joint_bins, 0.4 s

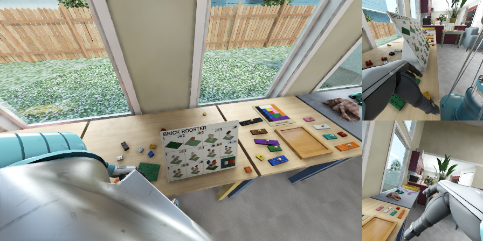R joints 35 43 -22 108 -5 -68 85, 615 -383 415, 71 2 -71, 52 -69 50, 96, tips 15 -12 123, 21 106 124, 4 106 125. L joints -41 15 35 97 91 -75 -53, 124 327 80, -16 -62 -76, -97 24 0, 59, tips 15 5 125, 15 -96 125, 6 -44 75. Torso joints 392. Base. Head 36 46. Camera 107 47 727, 56 41 -72, 59 -81 0

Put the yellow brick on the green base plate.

128 128 128 128 128 128 128 255 128 128 128 128 128 128 128 128 128 136 129 122 114 126 130 120 93 128 119 127 128 138 128 128 128 128 128 128 128 128 128 128
